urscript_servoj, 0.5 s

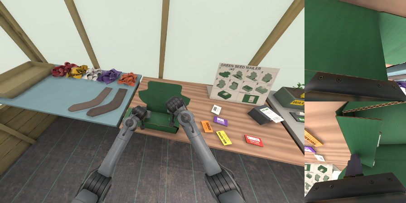R joints 43 5 -29 82 -12 -102 41, 670 -138 111, 44 -27 -86, 17 96 -22, 0. L joints 35 -1 -20 73 -12 -71 26, 709 80 24, 58 -8 -81, 14 99 -1, 7. Torso joints 319. Base. Camera 241 5 672, 68 4 -73, 6 -100 0
servoj([0.7557, 0.0832, -0.5102, 1.4284, -0.2021, -1.7720, 0.7084]) # right
rq_move(255) # right
servoj([0.6122, -0.0111, -0.3564, 1.2826, -0.2131, -1.2463, 0.4529]) # left
rq_move(235) # left
set_torso([0.319])
set_base([0.000, 0.000, 0.0000])

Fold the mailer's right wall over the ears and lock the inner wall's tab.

servoj([0.8829, 0.0571, -0.7643, 1.2245, -0.1843, -1.7283, 0.8131]) # right
rq_move(254) # right
servoj([0.5902, -0.0007, -0.3732, 1.2810, -0.2095, -1.2160, 0.4521]) # left
rq_move(254) # left
set_base([0.000, 0.000, -0.0005])
